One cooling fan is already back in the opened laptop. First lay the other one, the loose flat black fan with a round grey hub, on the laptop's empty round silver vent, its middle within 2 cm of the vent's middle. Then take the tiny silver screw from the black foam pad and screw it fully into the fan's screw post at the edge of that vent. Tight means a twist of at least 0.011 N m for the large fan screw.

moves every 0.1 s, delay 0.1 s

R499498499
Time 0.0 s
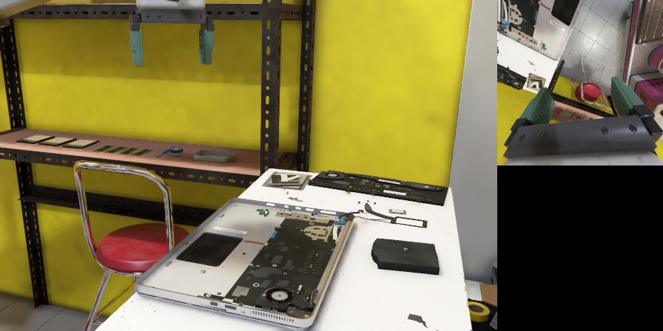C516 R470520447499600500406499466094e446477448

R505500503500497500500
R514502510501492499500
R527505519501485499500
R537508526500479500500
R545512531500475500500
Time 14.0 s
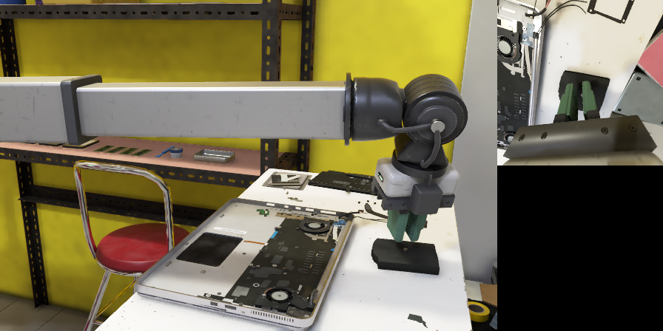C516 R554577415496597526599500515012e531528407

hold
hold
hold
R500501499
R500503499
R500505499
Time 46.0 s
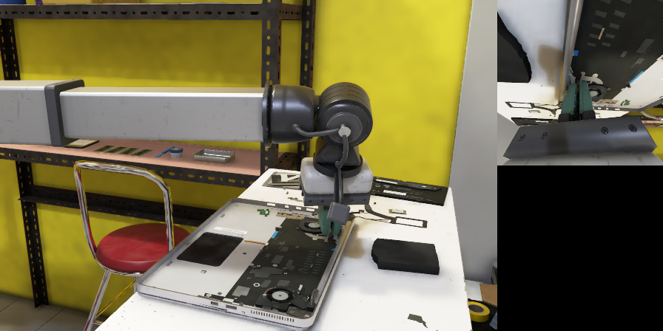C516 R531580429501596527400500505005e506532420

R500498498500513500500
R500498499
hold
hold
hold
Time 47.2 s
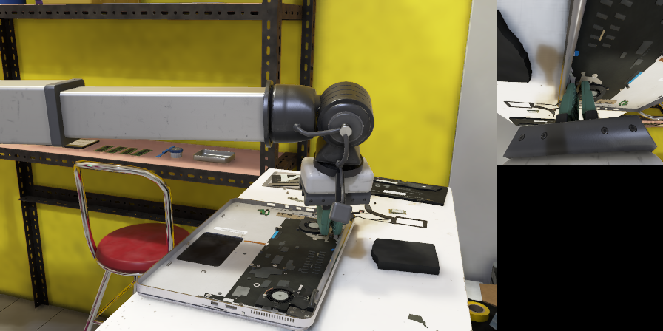C516 R530580429494596527402500481009e508532420

R493498494500438500500
R495498493499439500500
R496498492499439500500
R497498491500439500500
R499499491500439500500
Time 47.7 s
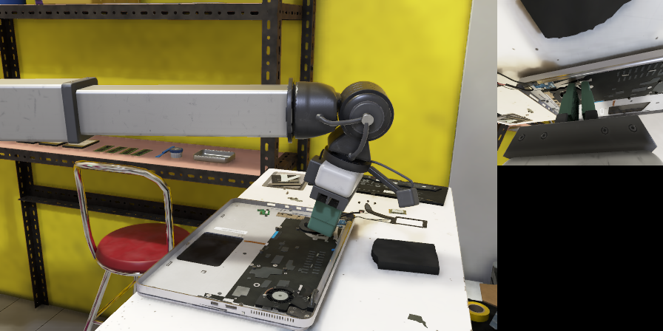C516 R527580426474596508471500404009e515532426

R501500492500439500500
R503500493500439500500
R504499492500438500500
R505498493500437499497
R504498496499452499500
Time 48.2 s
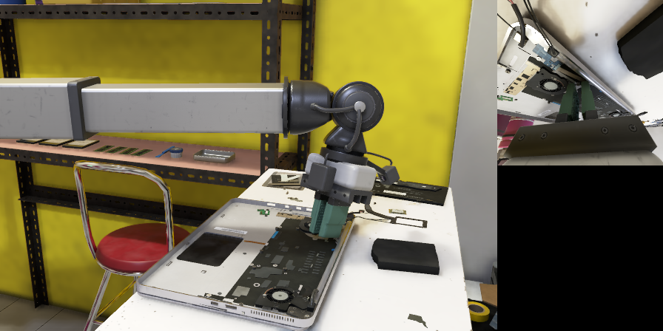C516 R528580422480596481570501429009e513532434

R502498499499475500500
R501499500
R500499500
R498499501501516500500
R495499503501540500500
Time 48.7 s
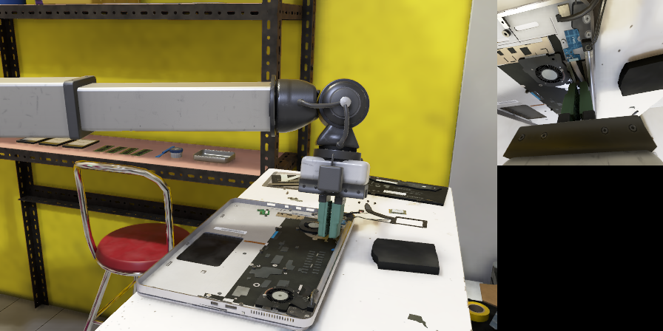C516 R529580421490596474594500466005e509532436

R494499505501557500500
R494499506500562500500
R496499507500563500500
R498499508500562500500
R499499508501562500500
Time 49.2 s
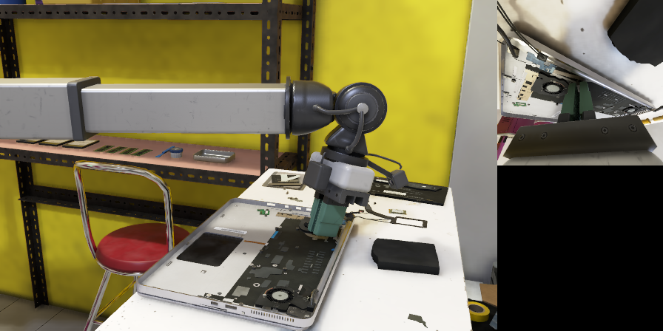C516 R527580424474596490533500406005e515532431

R501499508501562500500
R503499507501562500500
R505499506500562500500
R506499505500562500500
R507499503500563500500
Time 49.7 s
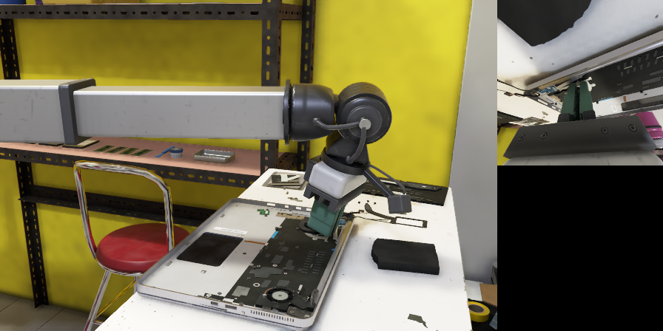C516 R527580428479596518433500426005e513532423

R508499502501564499500
R508499499501564499500
R507499498501557500505
R504499498500535500500
hold
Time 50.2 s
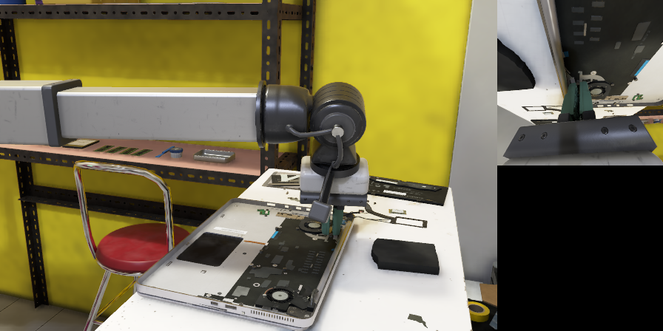C516 R531580429507596527403500523008e504532420

R499498499500502500500
hold
hold
hold
hold
R497497500500475500500
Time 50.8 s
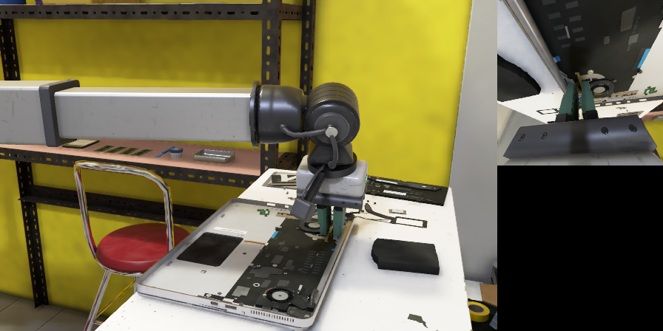C516 R532580429509596526406500535009e503532420

R493497501499450500500
R492497499500437500500
R491498498500436500500
R492498495500437500500
R493498495500438500500
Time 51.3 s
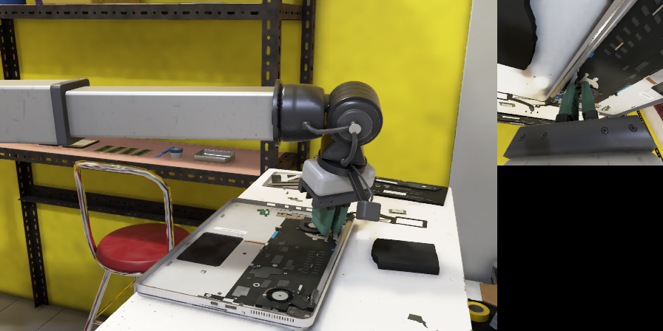C516 R528580429486596524414500449009e510532420

R494498493500439500500
R496499492500439500500
R497499491500439500500
R499499491500439499500
R501499492500439499500
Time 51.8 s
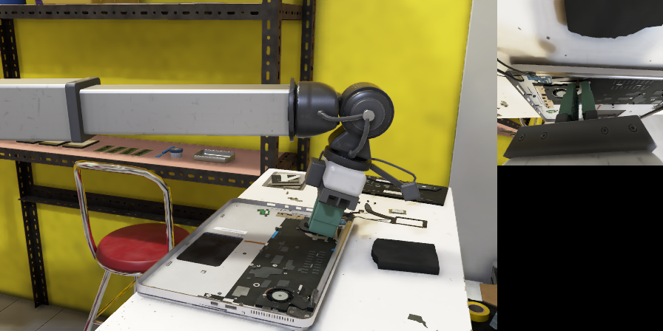C516 R526580425472596499503500400009e515532427

R503499492500439500500
R505499493499438500500
R506499494499437500497
R504499496499452500500
R502498498500475500500
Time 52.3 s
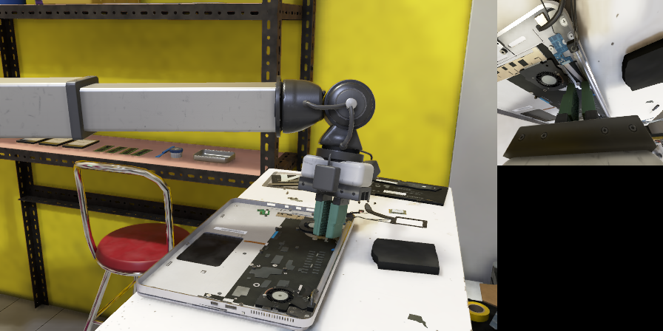C516 R529580422487596475589500455008e511532436

R500498499
hold
R497498500500516500497
R494498502500540500500
R493498504501557500500
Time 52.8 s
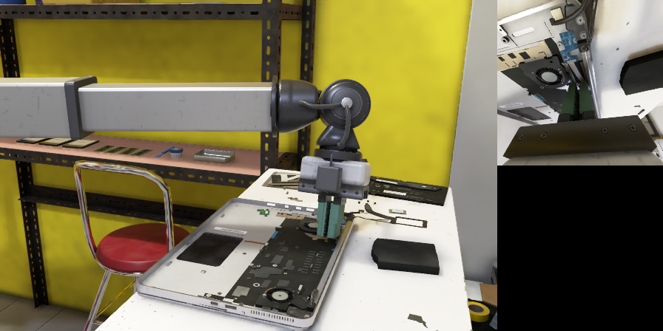C516 R529580422487596475588500453005e510532436

R494498506501562500507
R495498507501562500500
R497498507500562500500
R499498507501561501500
R500498507501561501500
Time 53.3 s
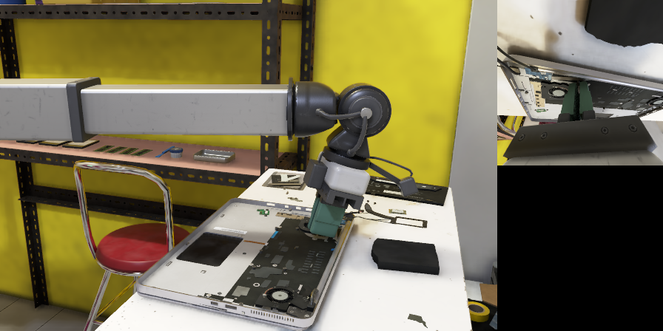C516 R527580425473596500501500400005e515532429

R502498507500561500500
R503499506500561500500
R505498505500562500500
R506498504500563500500
R507498502500564500500
